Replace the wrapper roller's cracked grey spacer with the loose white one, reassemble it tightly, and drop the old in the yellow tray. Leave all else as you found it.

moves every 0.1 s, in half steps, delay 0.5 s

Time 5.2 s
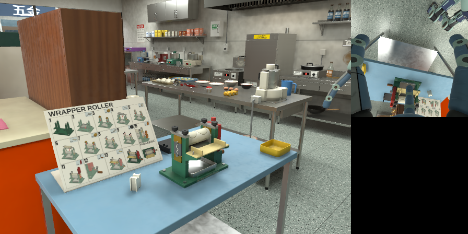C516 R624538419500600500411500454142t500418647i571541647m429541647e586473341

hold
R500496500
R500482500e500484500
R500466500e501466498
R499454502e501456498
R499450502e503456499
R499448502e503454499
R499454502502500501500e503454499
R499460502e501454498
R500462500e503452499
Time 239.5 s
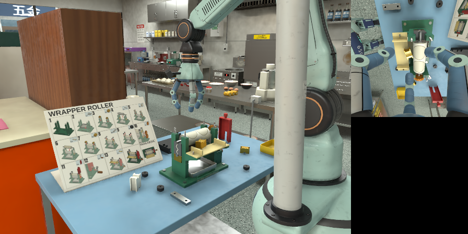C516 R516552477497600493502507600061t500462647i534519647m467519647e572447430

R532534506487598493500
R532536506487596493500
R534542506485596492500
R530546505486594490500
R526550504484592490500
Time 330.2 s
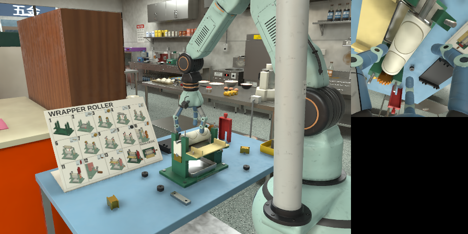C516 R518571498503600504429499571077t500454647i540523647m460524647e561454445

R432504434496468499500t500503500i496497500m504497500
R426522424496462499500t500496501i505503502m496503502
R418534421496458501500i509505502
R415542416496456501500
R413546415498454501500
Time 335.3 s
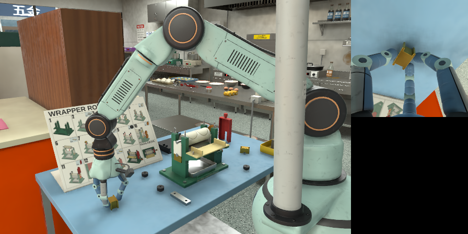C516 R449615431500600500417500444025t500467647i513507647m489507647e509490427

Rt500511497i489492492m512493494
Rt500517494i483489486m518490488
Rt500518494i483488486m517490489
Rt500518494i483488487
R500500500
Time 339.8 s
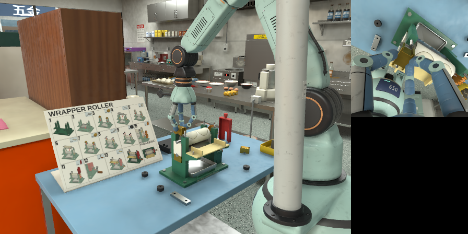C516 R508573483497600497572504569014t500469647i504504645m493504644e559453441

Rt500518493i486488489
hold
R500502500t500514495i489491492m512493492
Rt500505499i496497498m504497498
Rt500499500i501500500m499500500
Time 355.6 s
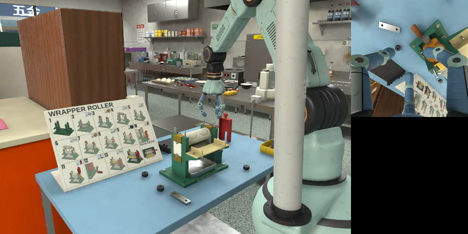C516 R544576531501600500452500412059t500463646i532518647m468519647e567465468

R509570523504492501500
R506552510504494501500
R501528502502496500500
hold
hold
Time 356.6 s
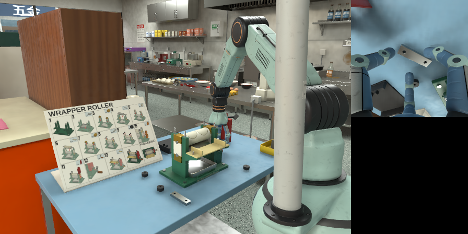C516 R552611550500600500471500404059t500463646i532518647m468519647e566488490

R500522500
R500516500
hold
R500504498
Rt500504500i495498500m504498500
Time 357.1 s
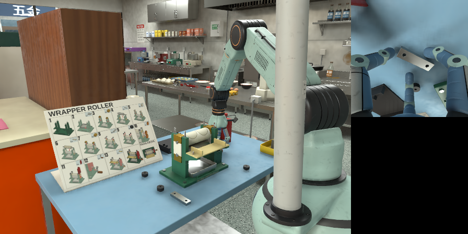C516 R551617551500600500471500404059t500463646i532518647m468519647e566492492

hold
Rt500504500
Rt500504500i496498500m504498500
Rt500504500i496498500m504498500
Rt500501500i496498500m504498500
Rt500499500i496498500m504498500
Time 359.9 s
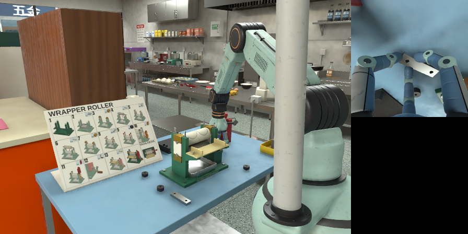C516 R551619551500600500471500404023t500477644i517508644m485507644e565493492

R494396472498570500500
R491402461498576500500
R487408452498580500500
R485416441498582500500
R483422432498584500500
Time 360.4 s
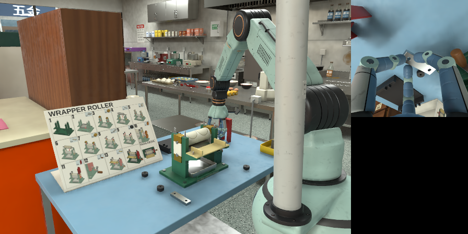C516 R551598549500600501440500420016t500484642i516507644m486504644e567480484

R481428425498584500500
R479434423498582500500
R479438417498582500500
R479446417498576500500
R479462417498566500500
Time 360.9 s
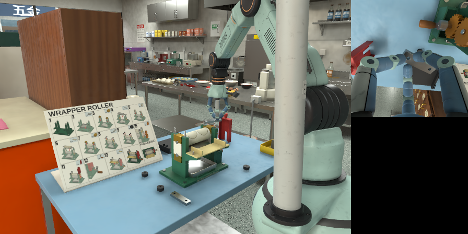C516 R547574534500600500401500483016t500484642i517506644m487504644e569463466

R481482424500554500500
R485514443500544500500
R490540463498534501500
R494548482498524501500
R497540495500514500500
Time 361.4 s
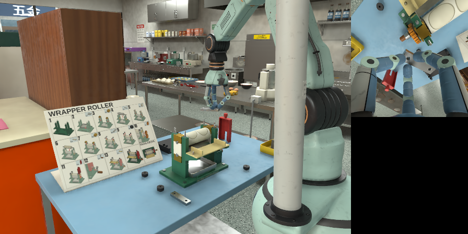C516 R542559512501600500415500552016t500484642i517506644m487504644e572451445

R500524498500506500500
hold
R500500500
hold
Ri483494492m515495492
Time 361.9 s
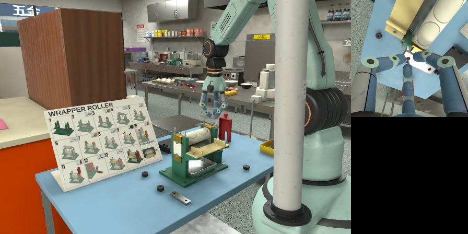C516 R539568503501600500434501575016t500484643i517506644m486503644e571451443

Rt500500499i489498495m508499496
R500496500t500492503i501504500m496506501
Rt500486504i509509502m487511503
R500496500t500487504i512510502m486512503
R500496500i510507502m489508502
R500498500i505503501m496504501
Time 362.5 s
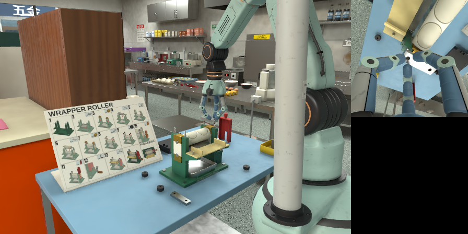C516 R539568503500600500434500575016t500483643i516506645m486503644e570451444

hold
hold
R499508498500508500500
R495514495500514502500
R495518497500510502500
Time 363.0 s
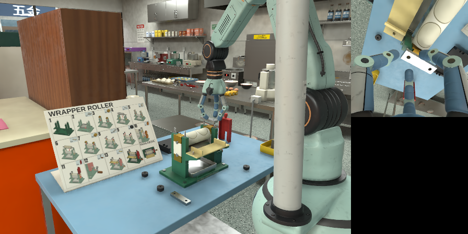C516 R539567503500600500434500575045t500470647i526515646m473515646e571451443

R499516498500504500500
R500510500
hold
hold
Rt500505500i495497500m505497500
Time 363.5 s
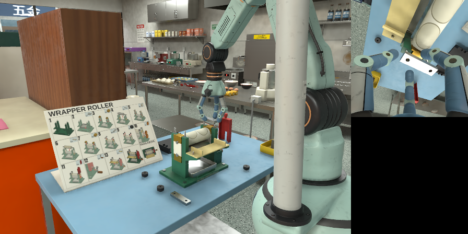C516 R539570502500600500439500579046t500469647i527516647m473516647e570451444

hold
Rt500505500m505497500
Rt500505500i495497500m505497500
Rt500505500i495497500m505497500
Rt500505500m505497500
Rt500505500i495497500m505497500
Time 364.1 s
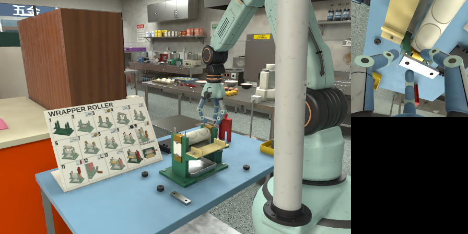C516 R539571503500600500439500579039t500473647i524514647m476514647e570451445

Rt500500499i495497500m500500499
Rt500501499i499499499m502499499
Rt500505498i495498497m507496497
Rt500508498i492496496m511494496
Ri492496496m510495496
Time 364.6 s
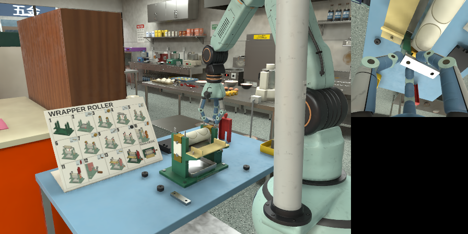C516 R539571503500600500439500579026t500479647i518510647m482510647e570451445

Rt500505498i491496496
hold
hold
R500494500m509497496
R500490500
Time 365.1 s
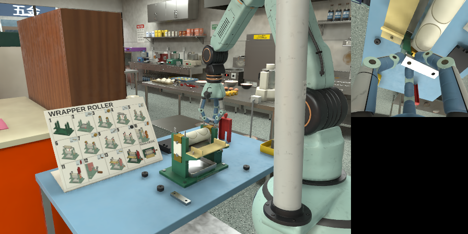C516 R539571503500600500439500579021t500482646i517509646m483509647e570451445

R500492500
hold
hold
R505502497500502500500
R509502496500504500500m510498496
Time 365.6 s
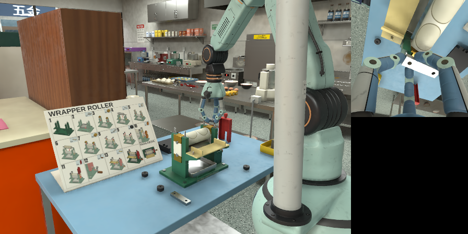C516 R539570503500600500439500579021t500483646i517509646m483509647e570451444

R511502497501504502500
R509502496501504502500
Ri490498496m510497496
Rt500504499i488498496m511495495
Rt500505498i487498495m512495494
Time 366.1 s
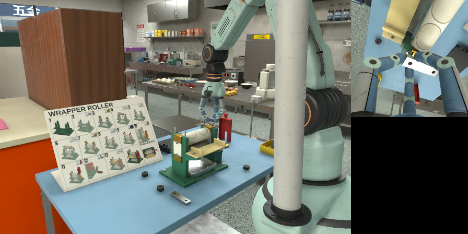C516 R540570502500600500441500581021t500483645i517509646m484509647e570451444

Ri486497495m513494494
hold
R500500498504500501500i487498495
R500500498506500501500i487499495
R500498498508500502500
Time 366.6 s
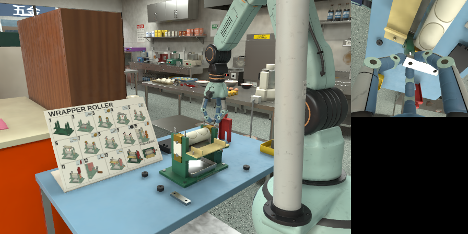C516 R541570502499600500442499581020t500484646i517508646m484510647e571451443

R499500498508498502500
R500504498
R500508500
R500510502
R500510500
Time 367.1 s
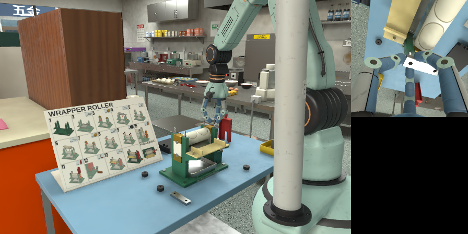C516 R541570501498600505442495581020t500484645i517509647m484510647e572450441

R502506500t501503499
Rt501503499
R500500500t501503499m514495493
Rt501503499i487499495
R500500500t501503499
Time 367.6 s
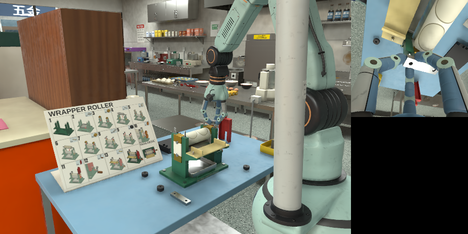C516 R540572501497600506441494581020t500484645i517509647m484510647e571450442

R500506500t501503499
R500514500t501503499
R500518500t501503499
R500516500t501502499
R500510500t501502499
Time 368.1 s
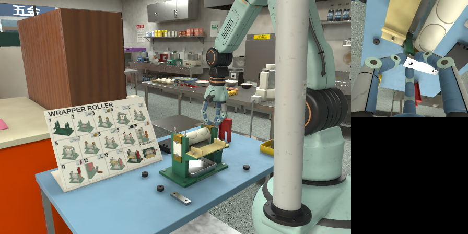C516 R541573501497600506441494581020t500484645i517509647m484510646e571450442

Rt501502499
Rt501503499i486499494m513496494
Rt501502499
Rt501502499i490498496m510497496
Rt500501500i496500499m504499499
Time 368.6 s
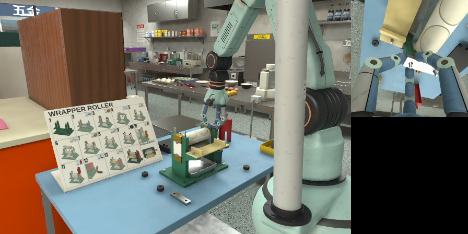C516 R541576501497600506441494581020t500484645i517509647m484510646e570451444

Rt500499500i501501500m499500500
Rt500497500i503502500m497502500
Rt500495500i504503500m496502500
Rt500488501i510506500m490506500
Rt500489501i508505500m491505500
Ri505503500m494503500
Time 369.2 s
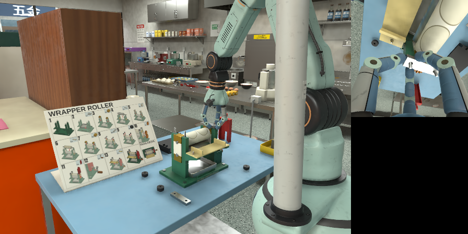C516 R541576501497600506441494581022t500483646i518510647m483510647e570451444

Rt500496500
hold
hold
hold
R500476500t500496500i503502500m496502500
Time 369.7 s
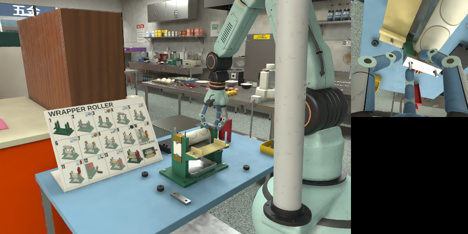C516 R541576501497600506441494581045t500471646i527515647m474515647e570451444

R500450500500496498500
R500424498500488498500
R501414494499478498500
R499418487499476498500
R497434477499476498500
R494454464499476498500
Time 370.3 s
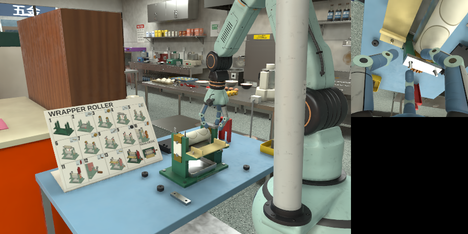C516 R541571501498600506440494580051t500466646i529516647m471517647e572450441

R491470451499476498500
R488488438499472498500
R484508430498470500500
R477528425498464500500
R470540419499456498500
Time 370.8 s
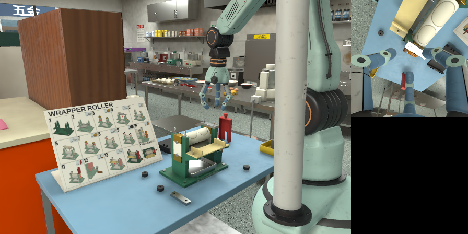C516 R540553497498600506426495567054t500465646i530517647m470517647e578446428

R461552414499450498500
R453560413497446497500
R448564416496446499500
R442566418496444499500
R438568423496444499500
